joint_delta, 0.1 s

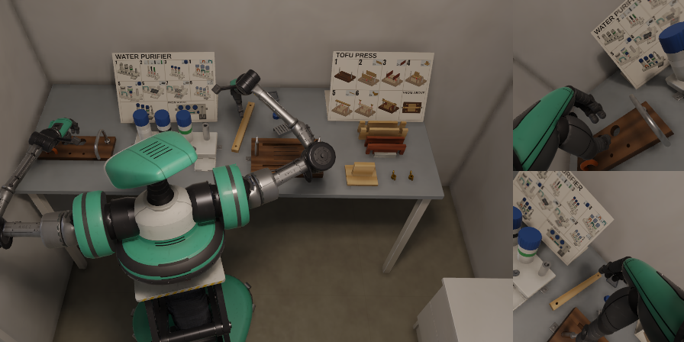R joints 96 81 -55 120 -97 88 -144, 462 -317 306, 0 0 -100, 100 1 0, 96, tips 15 -12 123, 21 106 124, 4 106 125, -13 107 122, -28 104 102. L joints 73 82 -62 115 69 -41 24, 563 297 177, 29 -9 -95, -91 27 -30, 26, tips 15 -27 124, 23 -67 126, 6 -67 125, -10 -40 66, -21 -39 59. Torso joints 215. Base. Camera -725 -74 1533, 57 -15 -80, -25 -97 1

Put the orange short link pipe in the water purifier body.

R500499500500500500500500t500500500i500500500m500500500r500500500 L498477510369628519322499t500500501i500500500m500501500r500500500l500499499 B500500500
